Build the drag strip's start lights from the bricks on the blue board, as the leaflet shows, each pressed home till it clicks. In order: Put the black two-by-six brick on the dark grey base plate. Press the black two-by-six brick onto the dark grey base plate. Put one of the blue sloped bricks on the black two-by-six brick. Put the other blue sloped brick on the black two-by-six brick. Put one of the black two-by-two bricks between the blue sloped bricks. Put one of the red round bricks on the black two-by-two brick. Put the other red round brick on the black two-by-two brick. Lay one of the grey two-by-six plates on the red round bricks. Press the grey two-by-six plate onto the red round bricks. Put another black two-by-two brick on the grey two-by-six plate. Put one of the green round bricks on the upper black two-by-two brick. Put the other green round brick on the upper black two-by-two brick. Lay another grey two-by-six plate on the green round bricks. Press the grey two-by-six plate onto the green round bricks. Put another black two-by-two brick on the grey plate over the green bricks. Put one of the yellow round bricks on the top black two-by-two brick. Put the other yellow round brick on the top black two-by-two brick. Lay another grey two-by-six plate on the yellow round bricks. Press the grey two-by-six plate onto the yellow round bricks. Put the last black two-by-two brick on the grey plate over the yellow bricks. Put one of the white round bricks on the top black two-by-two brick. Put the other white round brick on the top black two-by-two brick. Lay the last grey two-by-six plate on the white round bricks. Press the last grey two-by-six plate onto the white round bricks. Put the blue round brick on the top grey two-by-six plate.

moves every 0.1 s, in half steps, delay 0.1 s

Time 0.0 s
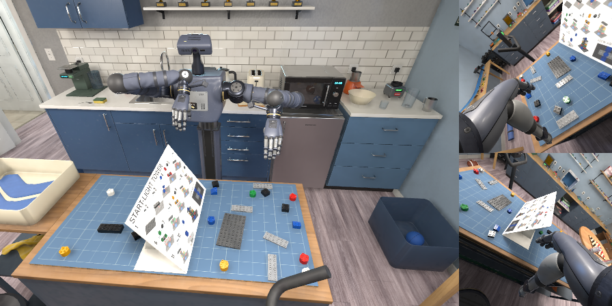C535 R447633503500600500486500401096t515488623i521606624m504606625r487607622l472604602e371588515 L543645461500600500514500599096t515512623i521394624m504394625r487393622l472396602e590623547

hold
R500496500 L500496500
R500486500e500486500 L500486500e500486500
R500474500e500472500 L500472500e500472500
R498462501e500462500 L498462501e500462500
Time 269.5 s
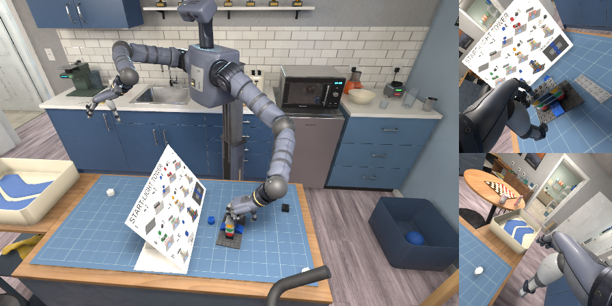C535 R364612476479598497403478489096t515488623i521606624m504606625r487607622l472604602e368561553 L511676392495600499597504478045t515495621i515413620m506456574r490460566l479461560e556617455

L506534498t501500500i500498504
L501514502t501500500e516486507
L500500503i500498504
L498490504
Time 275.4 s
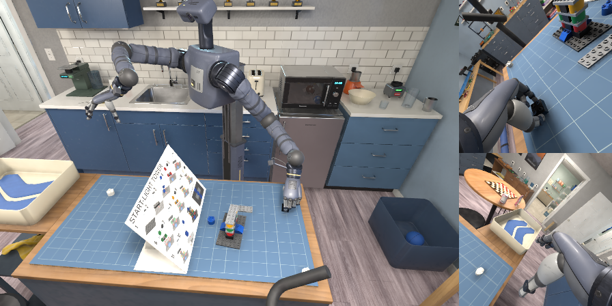C535 R364613475479598497403478489096t515488623i521606624m504606625r487607622l472604602e368561553 L563698426500600500521500598017t515476624i515431626m506457574r490460566l478461559e553642526

Lt501480494i503521493m500500498r500500497l501500498
Lt504466487i506533486m500500497
Lt504463484i506536483m500500497l501500497
Lt504462484i507537483m500500497r500500497
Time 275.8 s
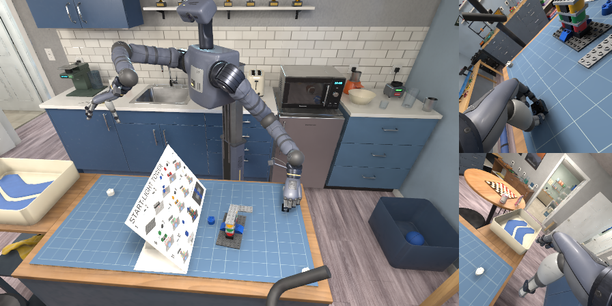C535 R364613474479598497403478489096t515488623i521606624m504606625r487607622l472604602e368561553 L563698426500600500521500598013t515474624i515434625m506457572r490460564l479461557e553642526

Li507537482m500500497l501500498
Lm500500497r500500497l501500498
Lm500500497r500500497l500500498
hold
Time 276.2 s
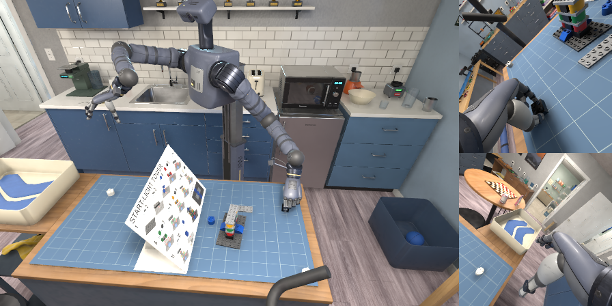C535 R364613474479598497403478489096t515488623i521606624m504606625r487607622l472604602e368561553 L563698426500600500521500598013t515473624i516433625m507457568r490460561l479461555e553642526

L500498500m500500497r500499497l500499498
L500486500
L497472500500502500500m500500497l500499498
L485460494500512500500
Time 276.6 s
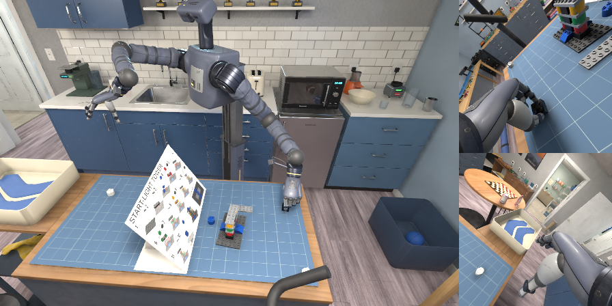C535 R364613474479598497403478489096t515488623i521606624m504606625r487607622l472604602e368561553 L563696426500600500521500598013t515473624i516433625m507457565r490460558l478460553e553642526

L470452485500524500500t505463483m500499498r500499499l500499499
L443448471500544500500
L417448461500562500500
L405452456500570500500t505463484m500499500r500499499e534480421
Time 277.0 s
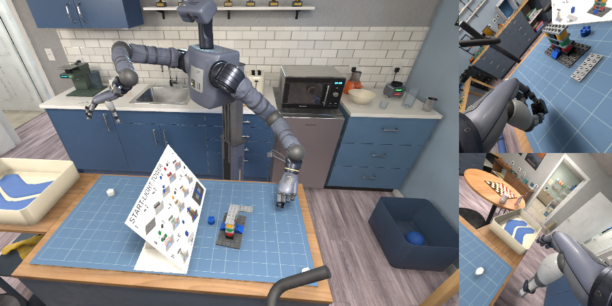C535 R364613475479598497403478489096t515488623i521606624m504606625r487607622l472604602e368561553 L554686421500600500545500589013t515473624i516433625m507456563r490459557l478459551e559638522

L403454453501574502500e527482403
L400452452501574502500
L401452454501574502500
L401452454500574500500
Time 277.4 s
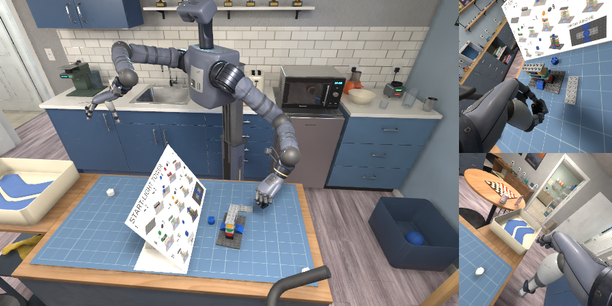C535 R364613474479598497403478489096t515488623i521606624m504606625r487607622l472604602e368561553 L532676412500600500585500552014t515473624i516433625m507455563r490458556l478459551e565634502

L401454454500574500500
L404456454501572502500
L412462458500566503500
L431478468498550501500
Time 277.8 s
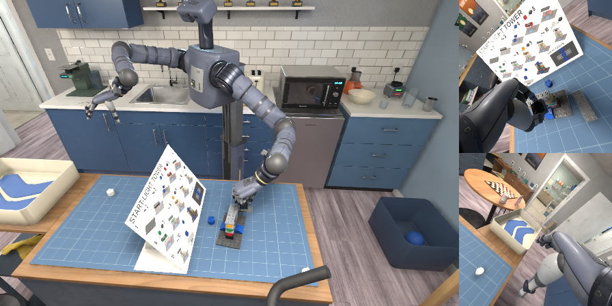C535 R364613474479598497403478489096t515488623i521606624m504606625r487607622l472604602e368561553 L511666402500600500600500500014t515473624i516433625m507455563r490458556l478459551e563626474

L455494480500534500500
L480500491500518500500
hold
hold
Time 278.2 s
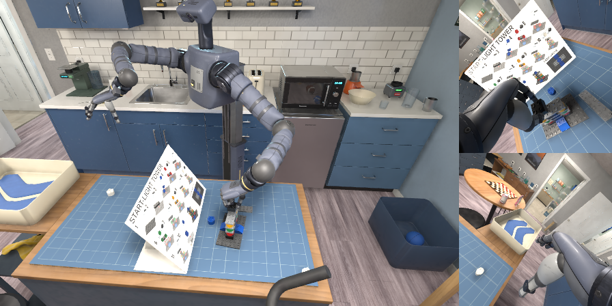C535 R364613474479598497403479489096t515488623i521606624m504606625r487607622l472604602e368561553 L503665398500600500597500478014t515473624i516433625m507455563r490458556l478459551e558621460

hold
hold
hold
hold
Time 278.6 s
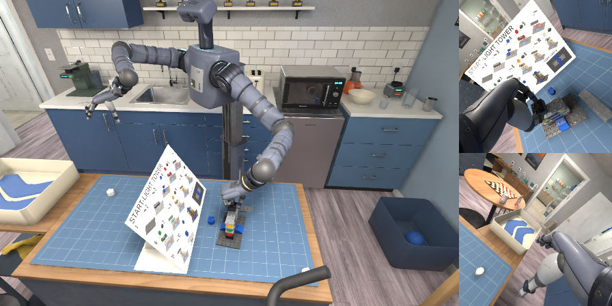C535 R364613474479598497403478489096t515488623i521606624m504606625r487607622l472604602e368561553 L503665398500600500598500478014t515473624i516433625m507455563r490458556l478459551e558621460

hold
L497512503500496500500
L495526504500494500500
L497530503
L498526501
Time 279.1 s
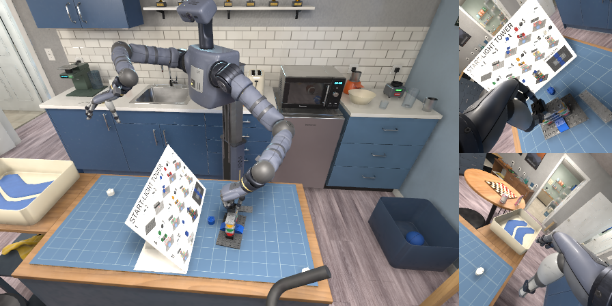C535 R364613474479598497403478489096t515488623i521606624m504606625r487607622l472604602e368561553 L503667398500600500598500480014t515473624i516433625m507455563r490458556l478459551e557622461

L500520500
L500514500t506463484r500499499
hold
hold
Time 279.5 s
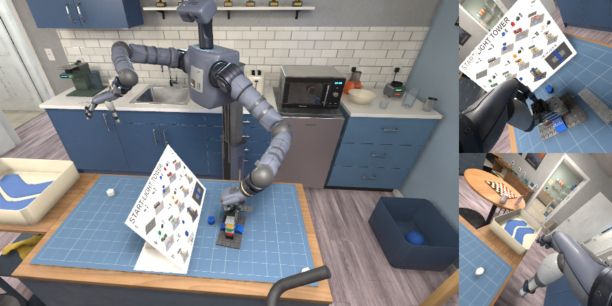C535 R364613474479598497403479489096t515488623i521606624m504606625r487607622l472604602e368561553 L502672398500600500598500481014t515473624i516433625m507455563r490458556l478459551e557624462

hold
L500502500
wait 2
L500510500
L500516500
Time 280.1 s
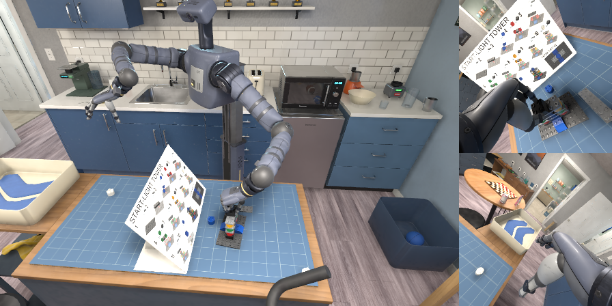C535 R364613475479598497403478489096t515488623i521606624m504606625r487607622l472604602e368561553 L502672398500600500598500481014t516473624i516433625m507455563r490457556l478459551e557624462

L500524500
L500528497
L500526497t504463484
L500524497
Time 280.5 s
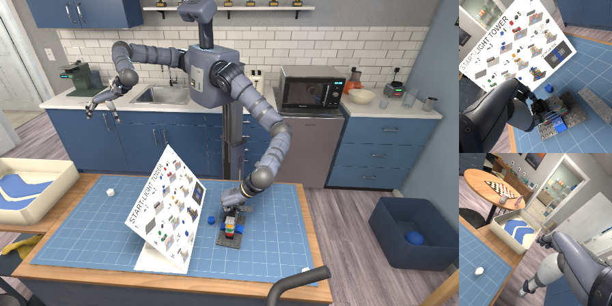C535 R364613475479598497403478489096t515488623i521606624m504606625r487607622l472604602e368561553 L502673398500600499598500480014t516473624i516434625m507455563r490457556l478459551e556624461

L502514499
L503506500t502470490i504528489
L500506500t501490498i501510498
L501506502t500501500i499500500
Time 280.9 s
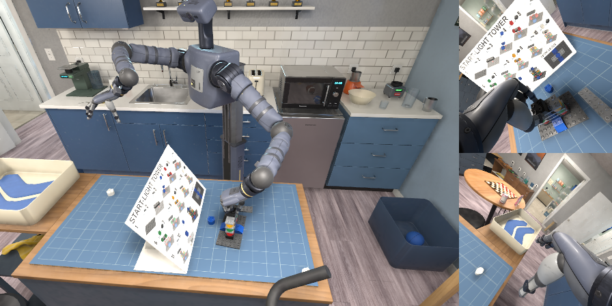C535 R364613475479598497403479489096t515488623i521606624m504606625r487607622l472604602e368561553 L502673398500600499598500481014t516474624i517434625m507455563r490457556l478459551e556624462

Lt498502500i497498500
Lt499503500i499497500
L500504500t500503500i499497500
Lt500507500i499492500m500501505r500502504l500501502
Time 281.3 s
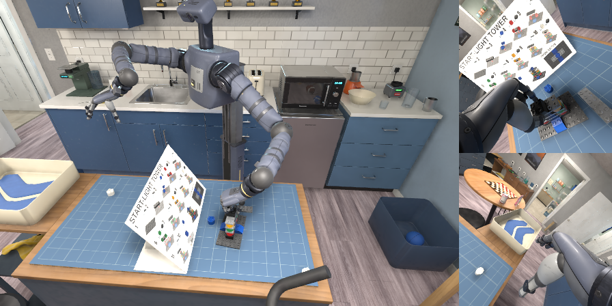C535 R364613475479598497403478489096t515488623i521606624m504606625r487607622l472604602e368561553 L502674399500600500598500481019t515477624i516431625m507455563r490457556l478459551e556625462

Lt500505500i499494500m500500506r500501503l501502505
Li500497500m500500506r500502507l500501504
Lm500500506r500501504
Lt500499500m500501505l500500502
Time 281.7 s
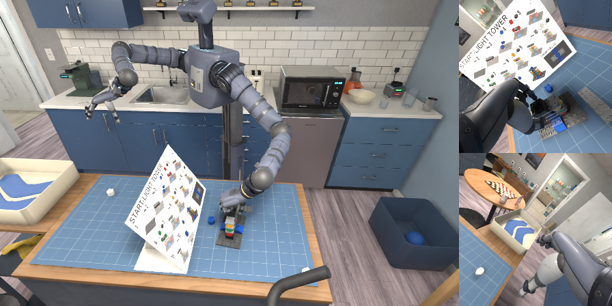C535 R364613474479598497403478489096t515488623i521606624m504606625r487607622l472604602e368561553 L502674398500600500598500481027t515482624i515424626m507455569r490459560l478460555e556625462

Lr500500502
Lm500501502
Lr500500502l500500502
Lr500500502
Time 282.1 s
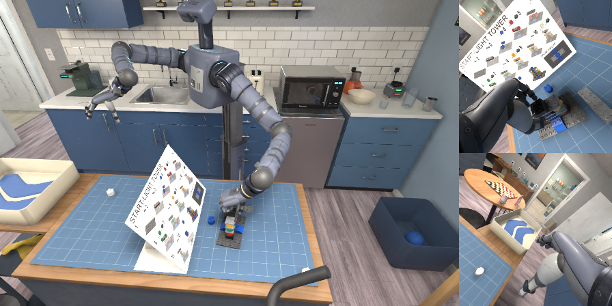C535 R364613474479598497403478489096t515488623i521606624m504606625r487607622l472604602e368561553 L502674398500600500598500481026t515481624i516425626m507456574r490460563l478460557e556625462

L500496500t500503500i500497500
L500482500r500500502l501501501
L502466499500498500500
L509460495500492500500
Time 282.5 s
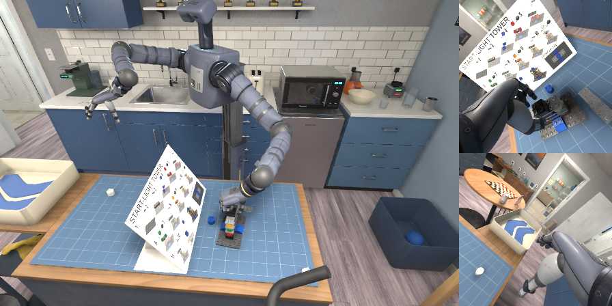C535 R364613474479598497403479489096t515488623i521606624m504606625r487607622l472604602e368561553 L503671398500600500598500481029t515484624i515422626m507457574r490460566l479461559e556624462

L520462486500482500500
L541480472500460500500e517496517
L563502457500440500500
L580522446500426500500
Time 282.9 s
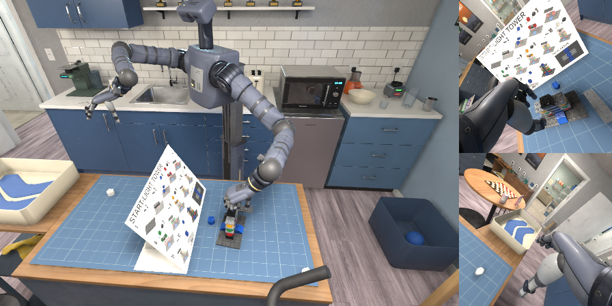C535 R364613474479598497403479489096t515488623i521606624m504606625r487607622l472604602e368561553 L509665394500600500600500503030t515484624i515422626m507457574r490460566l479461559e559623463

L589534438500416500500
L591538437500412500500
L592538436499412498500
L591538434499412498500
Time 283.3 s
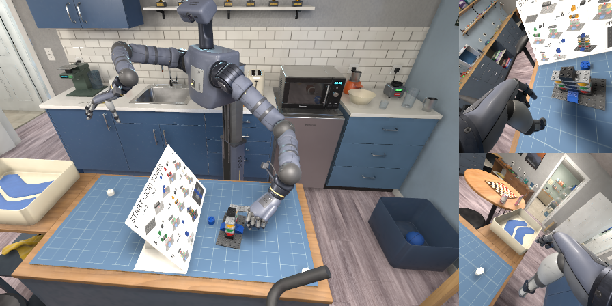C535 R364613474479598497403478489096t515488623i521606624m504606625r487607622l472604602e368561553 L528672380499600501580500560030t515484624i515422626m507457574r490460566l479461559e560626469

L591538434499410498500
L589540436499410498500
L589540436499412498500
L589538436499414498500
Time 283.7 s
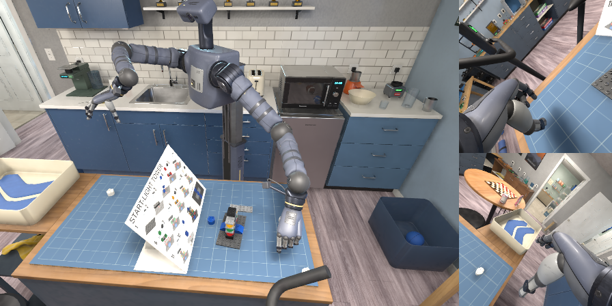C535 R364613475479598497403478489096t515488623i521606624m504606625r487607622l472604602e368561553 L547681366499600501525500597030t515484624i515422626m507457574r490460566l479461559e558629469

L586536438499416498500
L569528449499430496500
L550520463499450496500
L525510480499474498500
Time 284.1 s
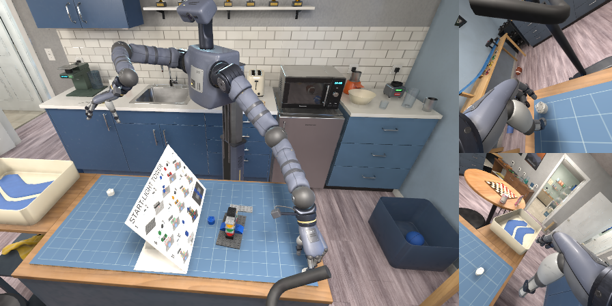C535 R364613474479598497403478489096t515488623i521606624m504606625r487607622l472604602e368561553 L564688354499600501470499596030t515484624i515422626m507457574r490460566l479461559e550628458

L508502494499490498500
hold
hold
hold
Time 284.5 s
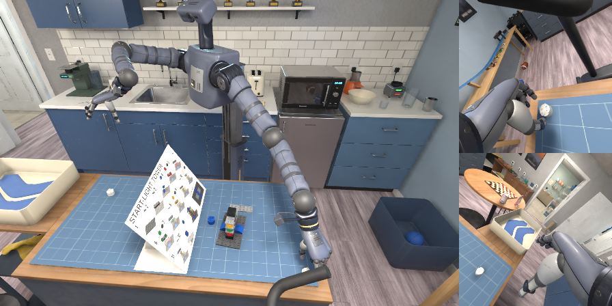C535 R364613475479598497403478489096t515488623i521606624m504606625r487607622l472604602e368561553 L566688352499600500463500593030t515484624i515422626m507457574r490460566l479461559e547626454

hold
hold
L501522502
L503542500502502499500t500496500i500504500
L502546499t500491499i500508499m500500499r500500499
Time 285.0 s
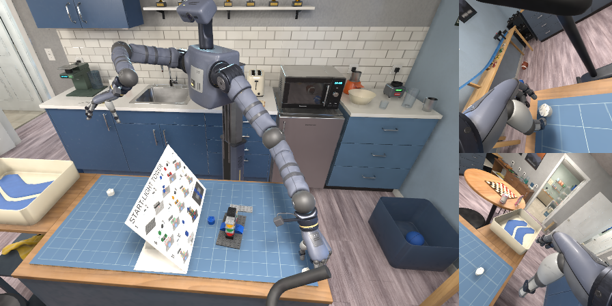C535 R364613474479598497403478489096t515488623i521606624m504606625r487607622l472604602e368561553 L566690352500600500463500593030t515484624i515422626m507457574r490460566l479461559e546627453

L500538497t500497500i500503500m500499500
L500524500t500496500i500505500
Lt500498500m500500501
Lt500497500i500505500
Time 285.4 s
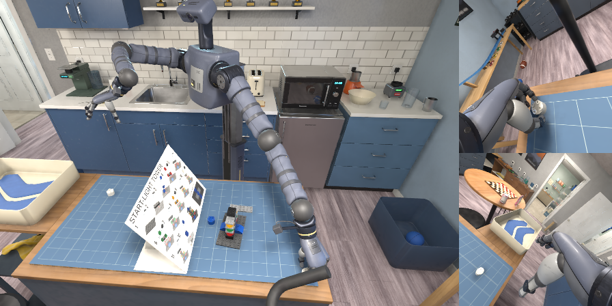C535 R364613474479598498403479489096t515488623i521606624m504606625r487607622l472604602e368561553 L567698352500600501464499593022t515479624i515427625m507456574r490460566l479461559e541627449

L500498503t499497500i499505500r500500501
Lt499497500i499505500
Lt500499500i500503499
Lt502484496i503516495m500500498r500500498l500499499
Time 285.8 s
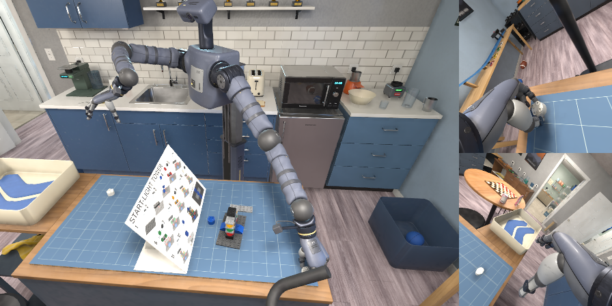C535 R364613475479598497403478489096t515488623i521606624m504606625r487607622l472604602e368561553 L567698352500600500464500593017t515476624i515432626m507457575r491460566l479461559e541627450

Lt503470490i505529489m500500497r500500497l500500498
Lt504462484i506535483m500500497l501500497
Li506534484m500500497r500500497l501500497
Lt505462484i507535483m500500497r499500497
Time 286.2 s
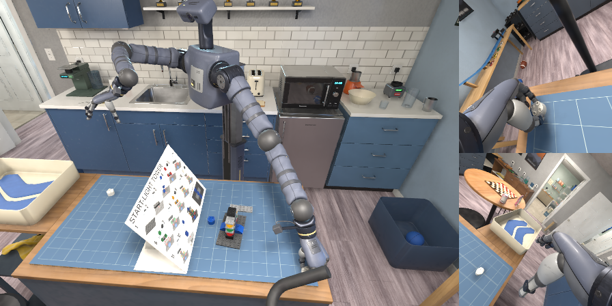C535 R364613474479598497403478489096t515488623i521606624m504606625r487607622l472604602e368561553 L567698352500600500464500593014t515474624i515435625m507456572r491460564l479461557e541627450

Li506536483m500500497l500500498
Lm500500497r500500497l500500498
hold
L500498500m500500497r500499497l500499498
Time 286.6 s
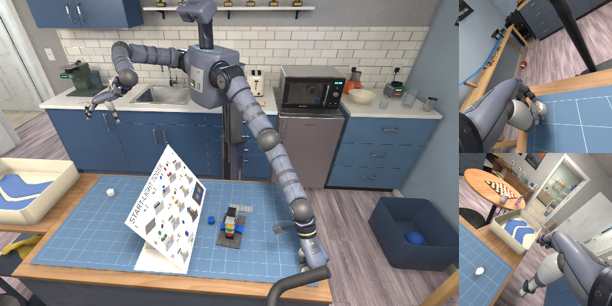C535 R364613474479598497403478489096t515488623i521606624m504606625r487607622l472604602e368561553 L567698352500600500464500593013t515474624i515434625m507456568r490460560l479461554e541627450

L500486500
L498470501498502501500m500500497r500499498l500499498
L488452507498512501500
L473440517500526500500
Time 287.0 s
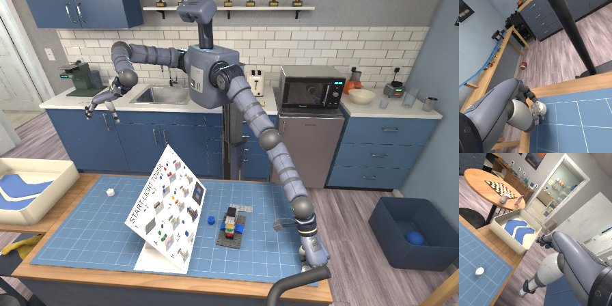C535 R364613474479598498403479489096t515488623i521606624m504606625r487607622l472604602e368561553 L566694352500600500465500594013t515474624i515434625m507456565r490459558l479460552e543627451

L444436532500554500500m500499498r499499499l500499499
L418440548500578500500
L406446555500590500500
L402452556501592502500r500499499l500499500
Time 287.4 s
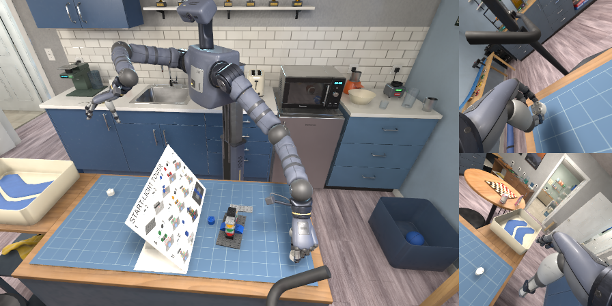C535 R364613474479598498403479489096t515488623i521606624m504606625r487607622l472604602e368561553 L553681360501600499509500600014t515474624i515434625m507455563r490458557l478459551e554628462

L400456555501594502500
L399456553501594502500
L399456553501594502500
L400456555501596502500
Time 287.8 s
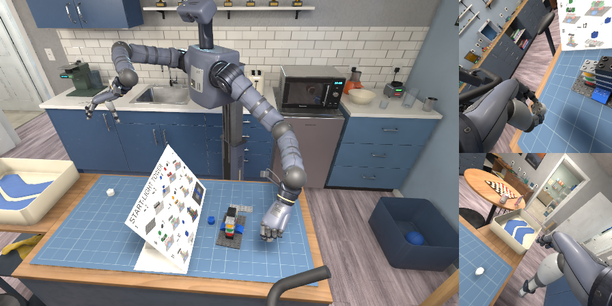C535 R364613474479598498403478489096t515488623i521606624m504606625r487607622l472604602e368561553 L532671372501600499570500571014t515474624i515434625m507455562r490458556l478458551e559626466

L400454555501596502500
L402456554501592502500e488468453
L408468548501584502500
L423484542501572502500
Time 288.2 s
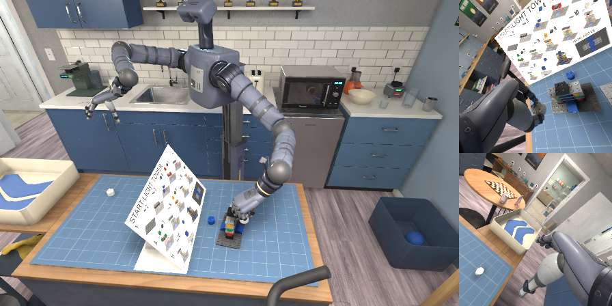C535 R364613474479598497403478489096t515488623i521606624m504606625r487607622l472604602e368561553 L511662384501600499599499510014t515474624i515434625m507455562r490458556l478458551e557621460

L449508529501550502500
L471524515501528502500
L489520506501512502500
hold
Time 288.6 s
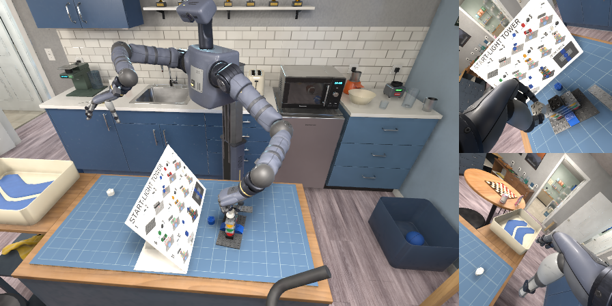C535 R364613474479598497403478489096t515488623i521606624m504606625r487607622l472604602e368561553 L501664390501600499598499478014t515474624i515434625m507455562r490458556l478458551e554618454

L500502500
hold
hold
hold
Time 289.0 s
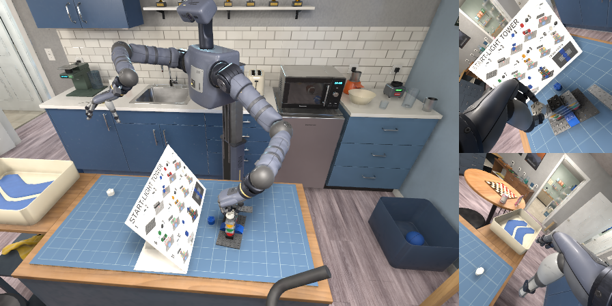C535 R364613474479598497403478489096t515488623i521606624m504606625r487607622l472604602e368561553 L501665390500600499597500478014t515474624i515434625m507455562r490458556l478458551e553619453

hold
hold
L498508501500498500500
L498518504
L498526504501498502500
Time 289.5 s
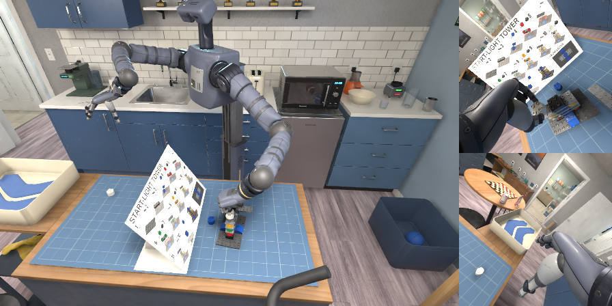C535 R364613474479598497403478489096t515488623i521606624m504606625r487607622l472604602e368561553 L501666390500600499598500479014t515474624i515434625m507455562r490458556l478458551e553619453

L498528501
L500522503
L502512506
L502506506
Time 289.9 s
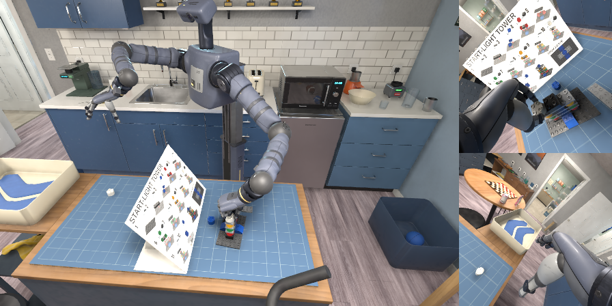C535 R364613474479598497403479489096t515488623i521606624m504606625r487607622l472604602e368561553 L500671391499600500598501479014t515474624i515434625m507455562r490458556l478458551e552621454

L500506503
hold
hold
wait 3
L500510500
